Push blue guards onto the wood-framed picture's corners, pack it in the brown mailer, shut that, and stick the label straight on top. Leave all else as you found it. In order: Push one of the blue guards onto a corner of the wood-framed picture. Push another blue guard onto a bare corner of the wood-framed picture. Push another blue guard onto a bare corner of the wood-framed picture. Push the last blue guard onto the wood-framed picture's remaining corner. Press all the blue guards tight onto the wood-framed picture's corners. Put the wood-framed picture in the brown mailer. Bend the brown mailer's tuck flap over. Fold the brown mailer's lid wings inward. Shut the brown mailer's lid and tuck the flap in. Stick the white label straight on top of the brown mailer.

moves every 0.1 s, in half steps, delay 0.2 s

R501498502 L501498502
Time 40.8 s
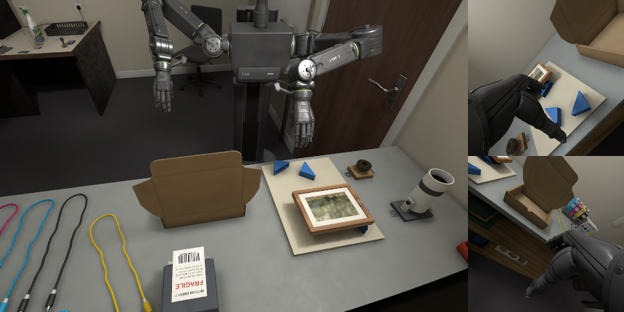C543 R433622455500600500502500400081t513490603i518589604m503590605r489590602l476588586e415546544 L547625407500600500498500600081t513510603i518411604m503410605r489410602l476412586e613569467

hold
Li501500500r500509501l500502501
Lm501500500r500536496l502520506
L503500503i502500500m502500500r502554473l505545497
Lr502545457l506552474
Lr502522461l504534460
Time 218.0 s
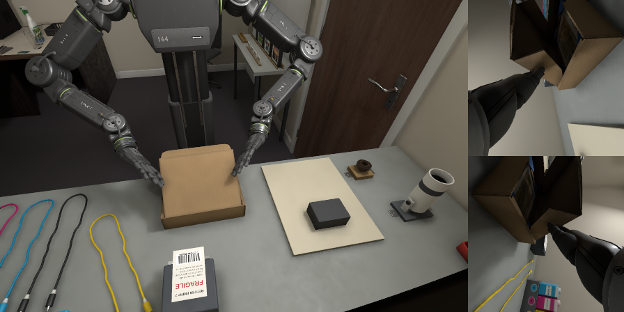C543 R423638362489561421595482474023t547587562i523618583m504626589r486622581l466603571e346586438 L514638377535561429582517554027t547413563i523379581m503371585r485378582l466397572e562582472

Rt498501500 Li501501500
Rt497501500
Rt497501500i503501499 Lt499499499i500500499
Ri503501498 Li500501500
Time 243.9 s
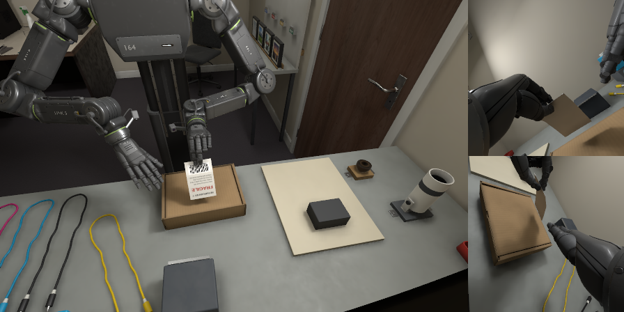C543 R428631370497600502573503432025t546587563i523620581m504628585r485622582l466603571e339590406 L469620370515565425486576563000t513466603i520458605m505457604r491464547l482465543e521604463

hold
hold
hold
L499500503t500490496i498507497
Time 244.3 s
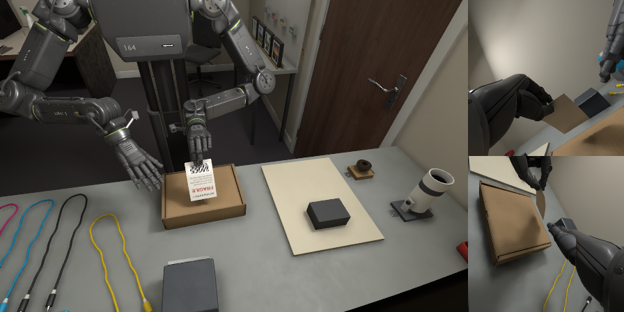C543 R427631370498600502573503432025t546587563i523620581m504628585r485622582l466603571e339590406 L469620370515565425486576563000t513466603i520458605m505457604r491464547l482465543e521604463

hold
hold
L497510503
L496522506
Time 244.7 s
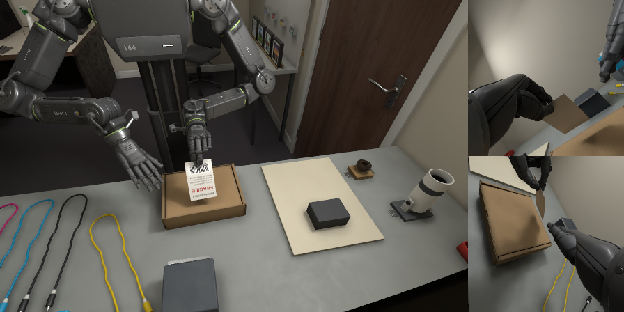C543 R427631370498600502573503432025t546587563i523620581m504628585r485622582l466603571e339590406 L469620370515565425486576563000t513466603i519458605m505457604r491464547l482465543e521604463

L494532507500502500500
L493536509
L494534511
L496530515
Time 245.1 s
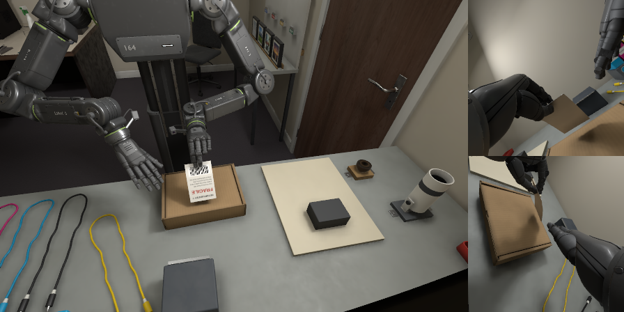C543 R427631370498600502573503432025t546587563i523620581m504628585r485622582l466603571e339590406 L468624370515564425487576563000t513466603i519458605m505457604r491464547l482465543e519605464

R501500502500498500500 L498528520
R504502500 L498526525
R511506495500494500500 L497528528
R519510489500490500500 L496530526
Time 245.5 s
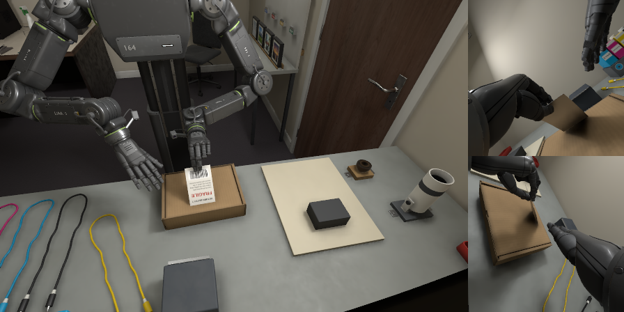C543 R428631370498600502574503432025t546587563i523620581m504628585r485622582l466603571e339590406 L468629373514564425487576563000t513466603i519458605m505457604r491464547l482465543e519606466

R529514485498484501500 L496532526
R535518485500482500500 L495532524
R541520484500480500500 L497534523
R544520485499478498500 L497534519
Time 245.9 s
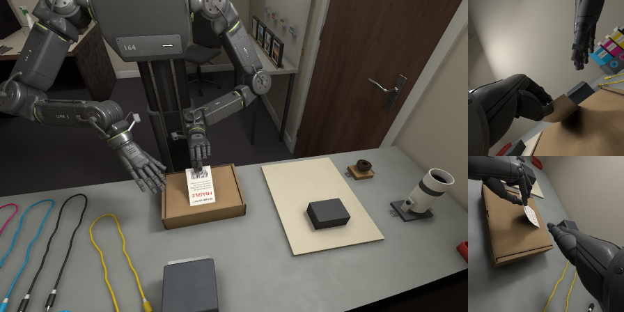C543 R431633368497600502578504437025t546587563i523620581m504628585r485622582l466603571e343590404 L467635377515564425487576563000t513466603i519458605m505457604r491464547l482465543e518607468

R549524487497476499500 L498536516500502500500
R551528493499474498500 L497534514e495502498
R552534499500474500500 L499530513
R547536503500476500500 L500524509
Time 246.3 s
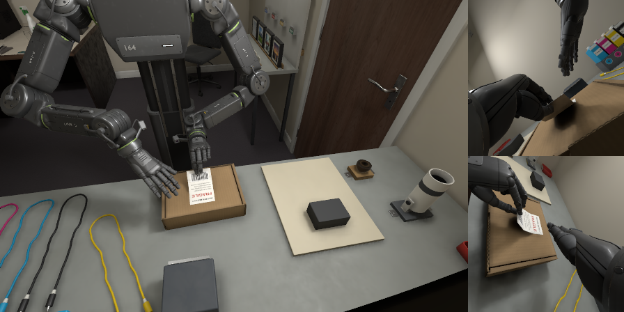C543 R439637365497600502586503449025t546587563i523620581m504628585r485622582l466603571e351591400 L466641380514564425487577563000t513466603i519458605m505457604r491464547l482465543e516607470

R542538510500478500500 L499514507
R535540515499482498500
R529540516499486498500
R522540515499488498500 L499500503
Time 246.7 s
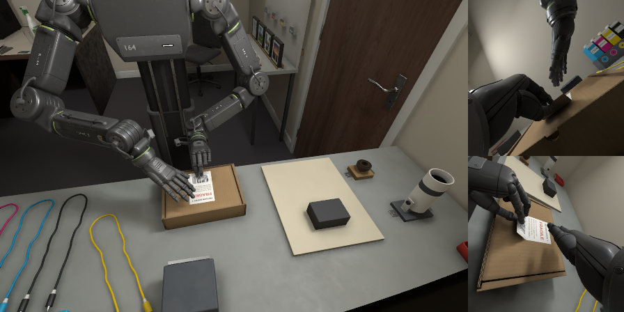C543 R447644366496600502592504462025t546587563i523620581m504628585r485622582l466603571e358592399 L466645381514564425487577563000t513466603i519458605m505457604r491464547l482465543e516608470

R513536514500492500500
R507532512
R502528510
R501524506m500499501
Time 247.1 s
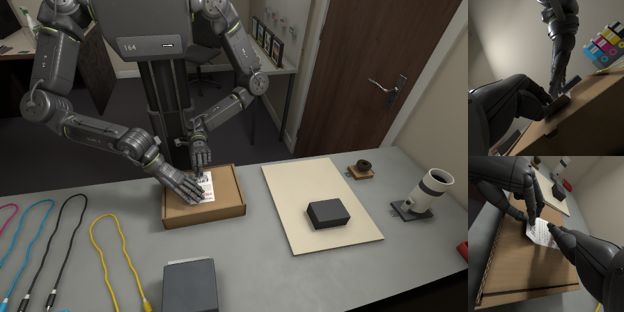C543 R451651368497600501595503468025t546587563i523620581m504628585r485622582l466603571e361594400 L466645381514564425487576563000t513466603i519458605m505457604r491464547l482465543e516608470

R499520507500498500500m500497504
R500518504 Lt500493497i499505498m500503498
R500516504i500499501m501495507 L498496501t500497499i500502499m500501499
Rr501498503 L499494503t501500500i500499500m500499500
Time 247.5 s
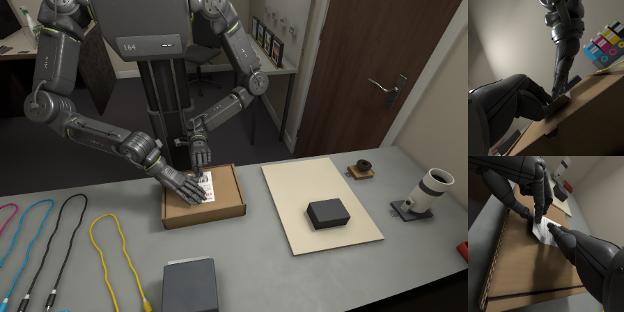C543 R451654369500600500595500468027t546587563i522621580m503632581r485623580l466603571e361596401 L466645381514564425487577563000t512466603i519458605m505457604r491464547l482465543e516608470

Rm502494508r501497504 L499492503t501501500i500498500m500498500
Rm502493509 L501492506t501502500i500498500m500497500
Rm502494508r501498503 L500490511t501502500i500497500m500497500
Ri500498503 L498490516t501505500i500492500m500494501r500501501l500500501
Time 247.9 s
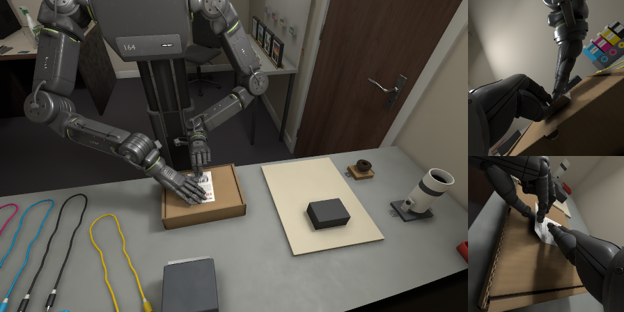C543 R451654369501600499595498468028t546587563i522622580m503633580r484624580l466603571e361596402 L466645381514565425487576563000t511469604i520456605m505456604r491464547l482465543e516607470

Ri500498503m502493509r501497503 L496492521t501509499i500488500m500490501r501502503l500501503
Rm501492510 L495492524t501510499m500491501r500501505e498502520
Ri499497504m500491511 L494492527t502508499r500501503l501502504e494504527
Rm498490511r499495505 L493492529t502506499r500500502l501501503e494504531
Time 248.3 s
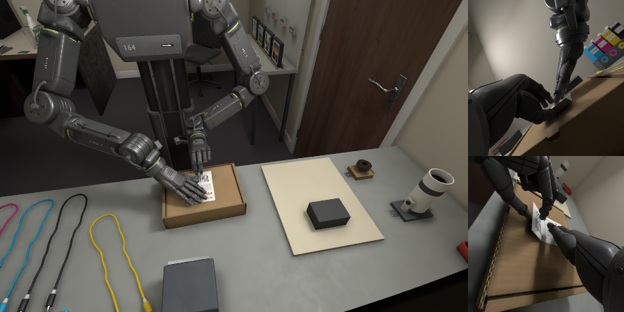C543 R452654369502600499595498469028t546587563i524622580m506633580r486624580l466603571e361596402 L466644383514564425487576563017t512477604i520447605m505448604r492466549l481466545e516607471

Rm497490511r498495505 L493494529r500500502l500500502
Ri498497504m494490511 L493494529t501501500l500500501
Ri498497503m494489512r497496504 L495496524t499496501r500500502l500500501
Ri498496504m493489512 L495498519t499495501r500500502e495500524
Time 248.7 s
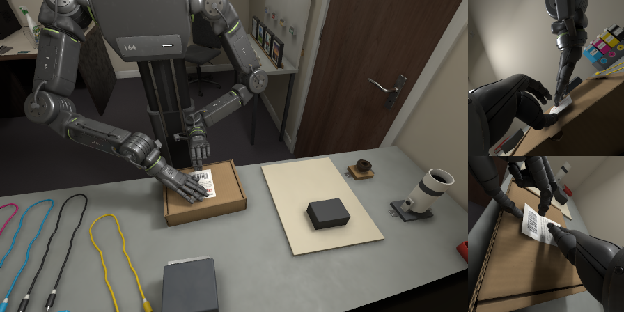C543 R452654370502600499595498470027t546587563i524621581m510632582r487622581l466603571e361596401 L465643388514564425487577563027t514483603i520444605m505444605r492466552l482467548e516608476

Ri498495506m492488513 L497498512l501500501
Ri498498502m492488513r497497504 L498498505r500500502
Ri498499501m493487513 Lt500499500
Rm493486514r498497504 Ll500500501
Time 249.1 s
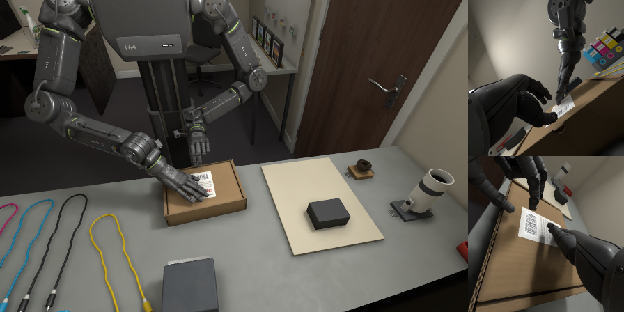C543 R452654370502600499595498470026t546587563i522620583m508631583r486621582l466603571e361596401 L465642391514564425487576563023t513479604i520444605m505444605r492466555l482467549e515608479

Ri499499500m492486514
Ri499499500m492485514
Ri499499500m491485514
Ri500499499m491484514 L498502496
Ri500499499m490484514r499497503 L499502494
Ri500499498m490484515
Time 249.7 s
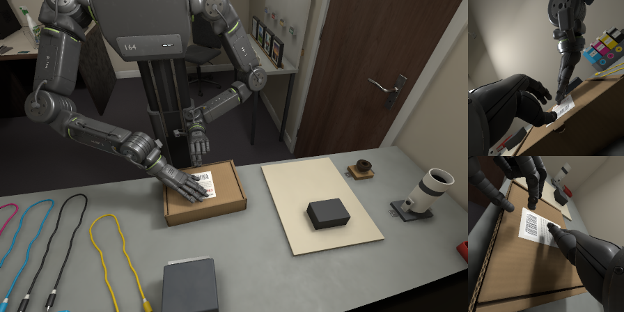C543 R453653370502600499596498471025t546587563i521619583m507630584r485621583l466603571e361596401 L464642391514564425487577563022t513479604i520444605m505444605r492466556l482467550e515608479

Ri500500497m489484514r499498502
Ri501500497m489483515r500498502
Ri501502497
Ri501502500m489482516
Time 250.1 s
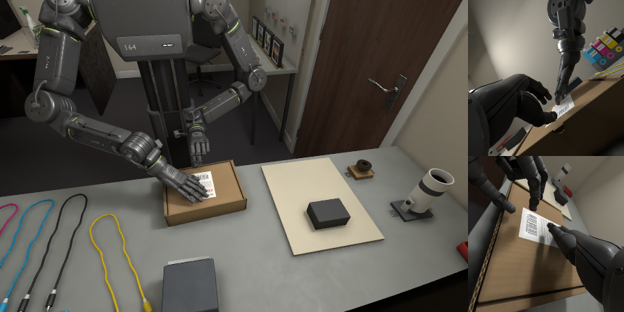C543 R452654370502600499596498471026t546587563i522619580m506631583r484621582l466603571e361596401 L464642391514564425487577563022t513479604i520444605m505444605r492466556l482467550e515608479

R491508495505504511500i500502500m489481516 L498498501t500503500i500496500m500496500
R491490495505500511500i500499502r500498502 L501494508
R490476502505496511500m489480517 L504484520t500504500i500495500m500495500
R490470517m493482515r500499500 L507470536t500508500i500492500m500491500e515486535
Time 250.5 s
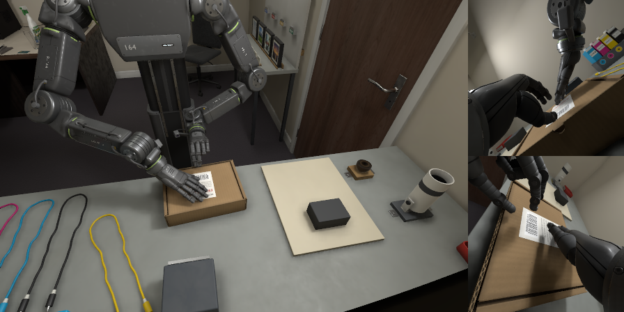C543 R452653370501600499596499471026t546587563i522622580m501629585r485620583l466603571e361595401 L465642391514564425487576563027t513480604i520441605m505441605r492466556l482467550e515608479

R486474539m497485511r501502498 L512456554t500504500i500496500m500496500e519478555
R483484562m501490507 L522442565t500508500i500493500m500493500e531466561
R483498571m502497503 L528432570t500503500i500498500m500498500e539456564
R488514558m503502499 L534430568t500508500i500493500m500493500e539450566
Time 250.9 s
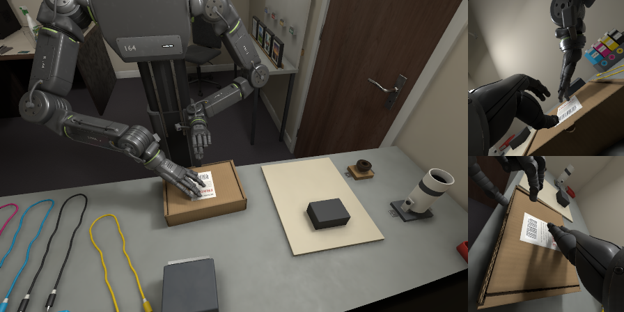C543 R450648374498600500596502473017t546587563i522620581m494613599r485621582l466603571e358595401 L467636399514565425487576564040t513486604i520434605m505435605r492466556l482467550e519604487

R494524535m504505498 L534436559t500503500i500498500m500497500e532452563
R496528517m504503498 L527452543t500507500i500493500m500493500e524460546
R497528508m506501500 L518468527t500511500i500489500m500489500
Rm507501500 Lt500515500i500484500m500485501
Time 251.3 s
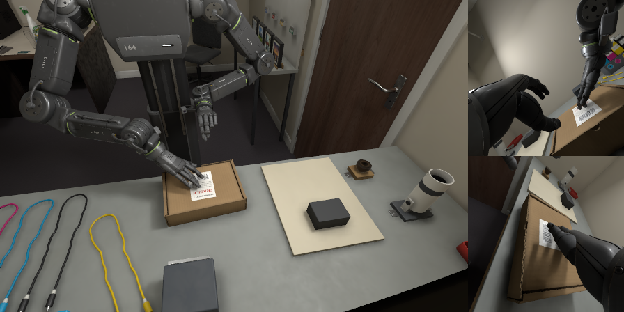C543 R449651382498600500596502472021t546587563i522620581m494621593r485622582l466603571e355597405 L472625409514565425487576564051t512492605i520429605m505429605r492466556l482467550e525596497

R501514502m508498502 Lt500515499i500486499m500485500
R503498501m509498503
R502486506m509498503 Li500497499
R497476514m509499502
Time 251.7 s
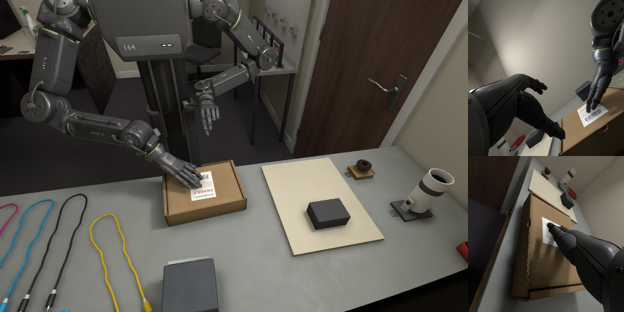C543 R448652382499600499596500472024t546587563i522620581m497626588r485622582l466603571e355598406 L473623411514565425488576563081t512509604i520412605m505412605r492466556l482467550e526594499

R492474527m507498502
R488482542m503502498 L497498503
R488498547m499503496
R491514539m497504496
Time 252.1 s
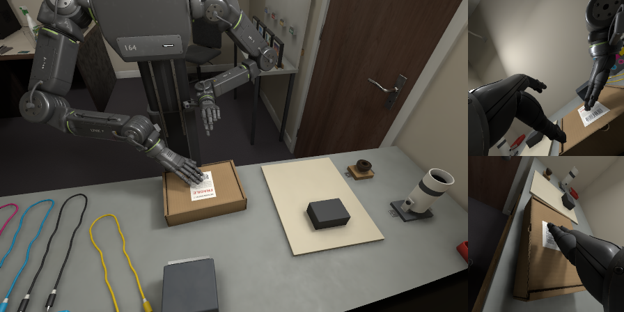C543 R448648386497600500596503473023t546587563i522620581m506625590r485622582l466603571e353597406 L474623411514565425487576563081t512510603i520411604m505410605r492466556l482467550e526594499

R493524525
R497526512e498504505
R498524505m500501499
Rm500501498
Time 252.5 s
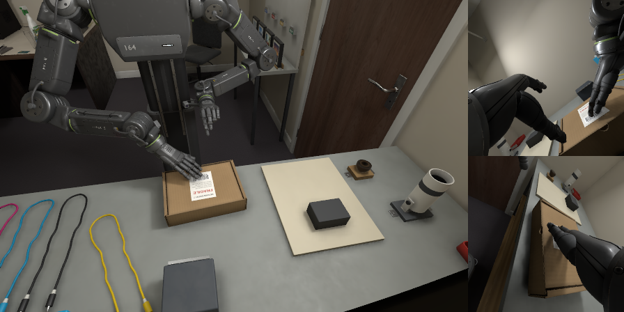C543 R447652391497600501596503473025t546587563i522620581m504629586r485622582l466603571e352599408 L473623411514565425487576563081t512510603i520411604m505410605r492466556l482467550e526594499

R497506503
R499496503m500498502
R501482502
R500464500m501498502
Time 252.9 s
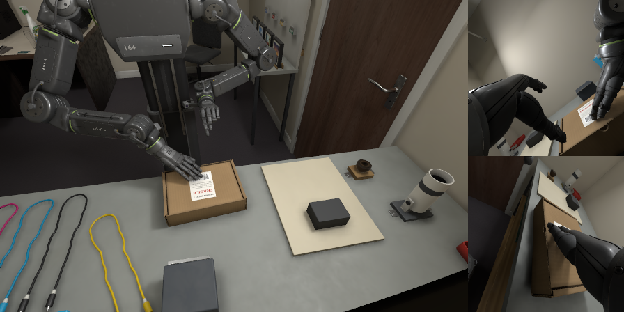C543 R446653391498600500596502473026t546587563i522620581m503631584r485622582l466603571e352599409 L473623411514565425487576563081t512510603i520411604m505410605r492466556l482467550e526594499

R496448500m501498501
R487438499500506500500m500502497
R475436498500512500500m500503497
R456438495500524500500
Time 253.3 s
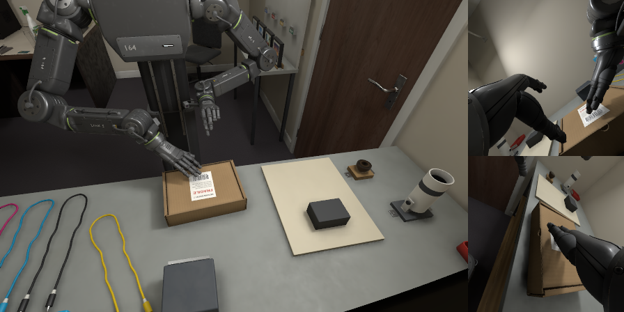C543 R446645391497600501596503472024t546587563i522620581m504626589r485622582l466603571e351597407 L473623411514565425487576563081t512510603i520411604m505410605r492466556l482467550e526594499

R440442491500532500500m500503496
R425444489501538502500m500502497
R420446487501540502500m500501499
R418448488501542502500m500499501
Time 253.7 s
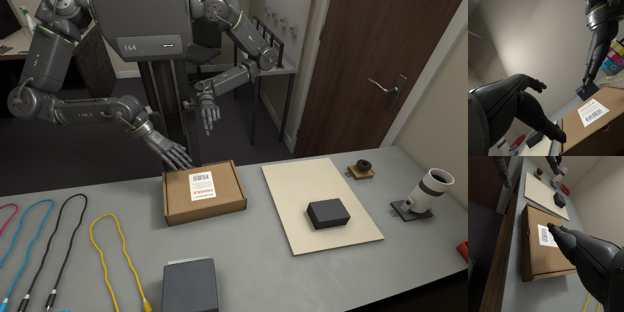C543 R437635389498600501590503456026t546587563i522620581m504629585r485622582l466603571e343595409 L473623411514565425487576563081t512510603i520411604m505410605r492466556l482467550e526594499

R423450488500540500500
R431454491500536500500m500499501
R444462492500530500500
R461474495499522503500
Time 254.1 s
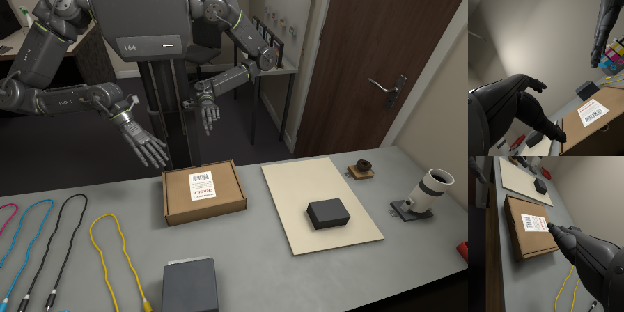C543 R424626387498600502577503436025t546587563i522620581m504629586r485622582l466603571e332590413 L473623411514565425487576563081t512510603i520411604m505410605r492466556l482467550e526594499

R474484496499514503500
hold
R496496500500502500500
hold
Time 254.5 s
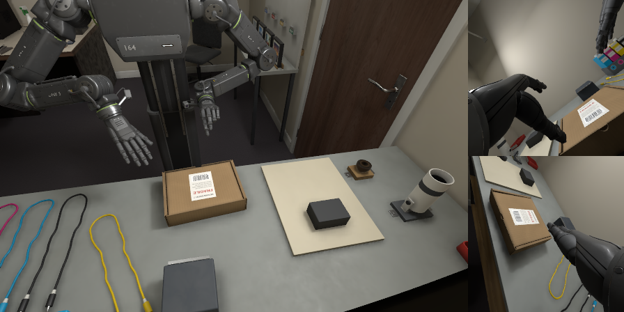C543 R418623386497600502570503428025t546587563i522620581m504629586r485622582l466603571e329588414 L473623411514565425487576563081t512510603i520411604m505410605r492466556l482467550e526594499

hold
R499500503
hold
L500500504
L501498506
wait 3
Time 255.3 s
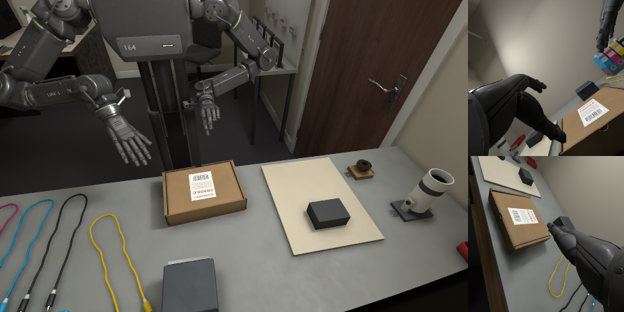C543 R418623386498600502570503428025t546587563i522620581m504629586r485622582l466603571e329588414 L473623411514565425487576563081t512510603i520411604m505410605r492466556l482467550e526594499

hold
hold
hold
hold
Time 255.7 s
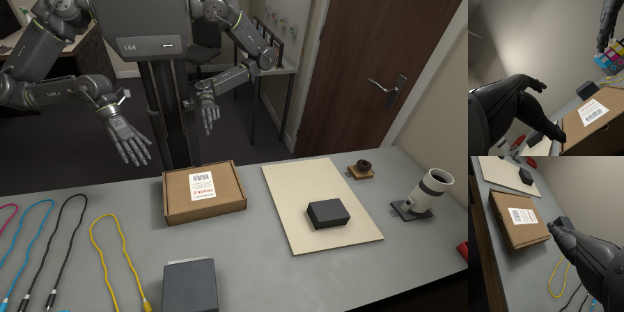C543 R418623386498600502570503428025t546587563i522620581m504629586r485622582l466603571e329588414 L473622411514565425487576563081t512510603i520411604m505410605r492466556l482467550e526594499

hold
hold
hold
hold
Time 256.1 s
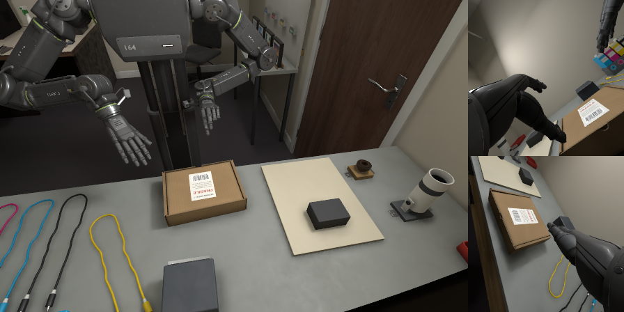C543 R418623386498600502570503428025t546587563i522620581m504629586r485622582l466603571e329588414 L473622411514565425487576563081t512510603i520411604m505410605r492466556l482467550e526594499

done
